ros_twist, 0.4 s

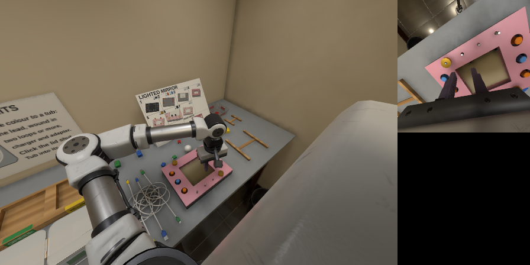R 483 -312 78, 0 -1 -100, 29 96 -1, 34. Base. Head -38 40. Camera 237 -53 574, 60 -47 -65, -62 -79 0

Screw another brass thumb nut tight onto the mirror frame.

twist: {linear: {x: 0.212, y: 0.163, z: -0.003}, angular: {x: -0.01, y: 0.00, z: 1.28}}
gripper: {position: 0.034}
cmd_vel: {linear: {x: 0.000, y: 0.000}, angular: {z: 0.000}}
head: {pan: 0.00, tilt: 0.00}
